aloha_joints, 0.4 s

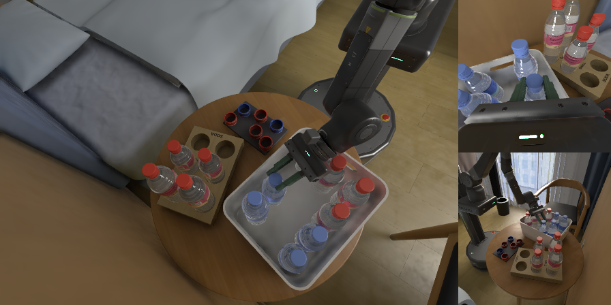R joints 3 61 95 -138 37 -19, 718 -70 865, 72 -43 -54, -52 -86 0, 34. Torso joints 483. Camera 899 -9 1450, -28 -32 -90, -54 83 -12
[0.044, 1.060, 1.654, -2.411, 0.644, -0.332, 0.31, 0.483]

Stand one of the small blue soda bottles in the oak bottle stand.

[0.042, 1.020, 1.669, -2.393, 0.633, -0.354, 0.28, 0.483]
